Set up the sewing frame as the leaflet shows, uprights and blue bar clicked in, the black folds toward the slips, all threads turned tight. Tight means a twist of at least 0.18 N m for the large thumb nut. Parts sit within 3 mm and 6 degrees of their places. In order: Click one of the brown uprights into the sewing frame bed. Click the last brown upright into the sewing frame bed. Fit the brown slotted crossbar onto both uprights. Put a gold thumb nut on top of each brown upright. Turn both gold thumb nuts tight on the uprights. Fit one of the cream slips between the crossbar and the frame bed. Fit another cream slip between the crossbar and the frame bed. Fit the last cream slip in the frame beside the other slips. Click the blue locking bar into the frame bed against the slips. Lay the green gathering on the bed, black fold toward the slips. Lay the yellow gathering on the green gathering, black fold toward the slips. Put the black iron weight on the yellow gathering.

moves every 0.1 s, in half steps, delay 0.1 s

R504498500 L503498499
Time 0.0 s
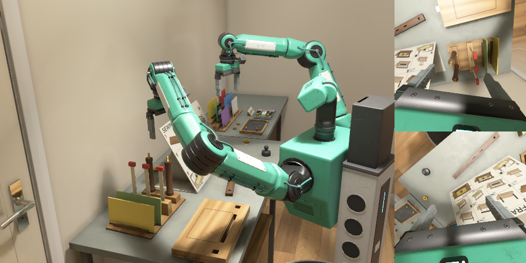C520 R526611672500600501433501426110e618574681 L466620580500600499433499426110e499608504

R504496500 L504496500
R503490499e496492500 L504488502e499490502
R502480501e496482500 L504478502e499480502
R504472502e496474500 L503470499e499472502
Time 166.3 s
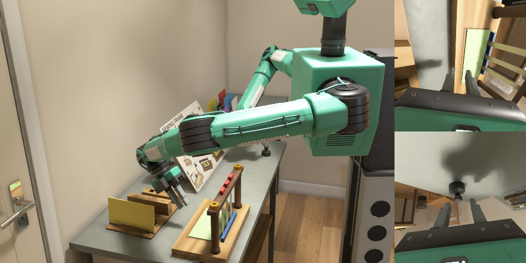C520 R570682695556571543439500579042e587585727 L477672549547582467568443455023e496586496

L431454498515556514500e497464510
Re496502498 L430456496517556515500e496460503
L434462493517556511500e501470494
L436466494518556509500e503470490
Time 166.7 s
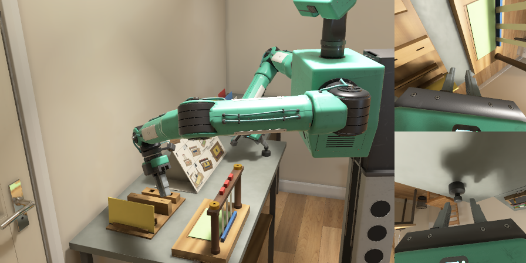C520 R570681695556571543439500579042e587585727 L462663549523590462548456424023e496577496

Re496500500 L438476493520558508500
L443476493520558506500
L446482492521558504500
L451494490521556502500
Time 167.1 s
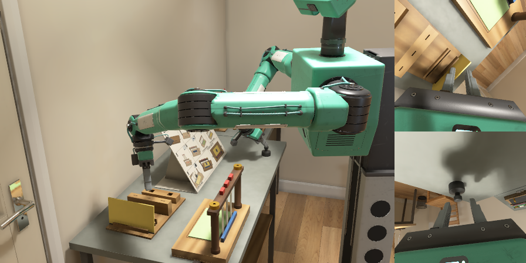C520 R570681695556571543439500579042e587585727 L450658549505595469517469407023e497573493

L457500491521556499500
L469510491518552496500
L478520491515544497500
L488526494513534497500
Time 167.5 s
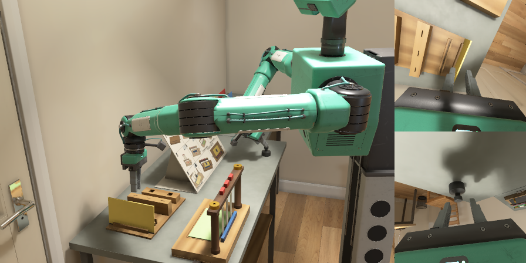C520 R570682695556571543439500579042e587585727 L440658547497599484477483404023e497576486

L496526495507518499500
L500522496
L504514497
hold
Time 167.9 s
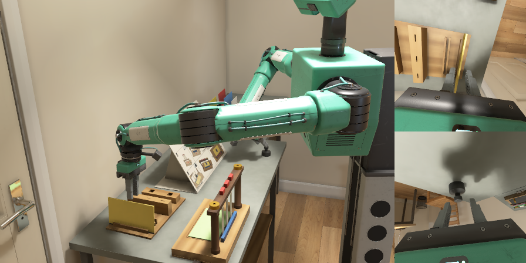C520 R570682695556571543439500579042e587585727 L438664546496599490461489408023e498581483

hold
hold
L500518496499500502497e501508507
Re496502500 L499538493501500503500e500518509
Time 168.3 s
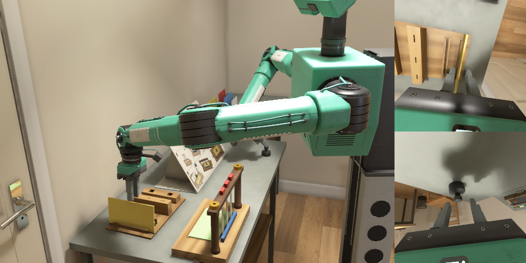C520 R570682695556571543439500579042e587585727 L438665546496599490462489408023e498581483

L500532496502500501497
L502512496
hold
L504500497499500502497
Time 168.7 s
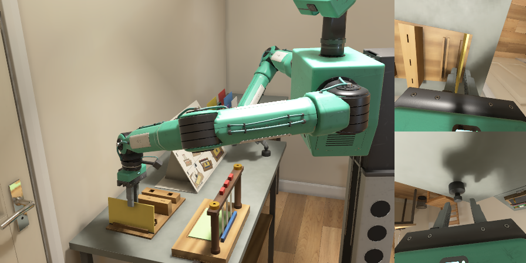C520 R570682695556571543439500579042e587585727 L437671546495599490462489408017e498584484

hold
L503498499500500500497
hold
L501498498502500501497
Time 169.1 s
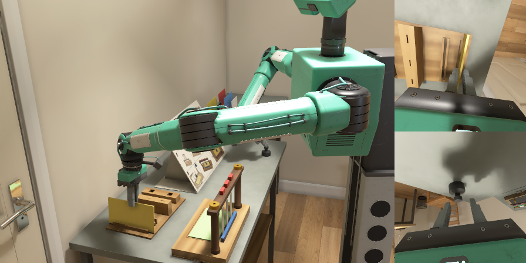C520 R570682695556571543439500579042e587585727 L438671546495599490462489408011e498584484

hold
L504498497500500500497
hold
hold
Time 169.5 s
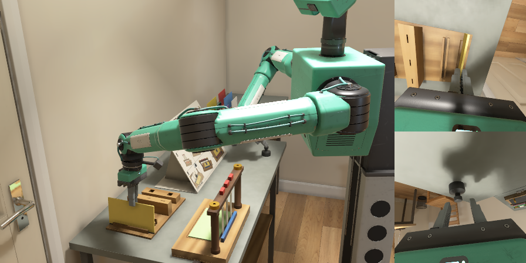C520 R570682695556571543439500579042e587585727 L438671546495599490462489408003e498584484

hold
L503488499
L503476499500500500507
L504456502
L506440505500498500500
